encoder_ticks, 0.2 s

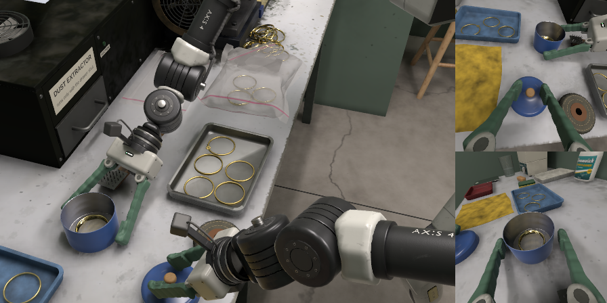R joints -51 142 32 77 25 -6 -71, 837 -314 21, 77 44 -46, 50 -87 0, 118. L joints 127 1 -117 66 -23 0 107, 764 -130 46, 40 -57 -72, -82 -57 0, 41. Torso joints 305. Camera 895 316 751, -34 -64 -68, -89 46 1
1473,3659,2411,2925,2331,1980,1236,118,3496,2059,719,2803,1786,2050,3268,41,305

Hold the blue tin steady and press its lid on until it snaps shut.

1473,3659,2411,2925,2331,1980,1235,78,3496,2059,719,2803,1786,2050,3269,1,305
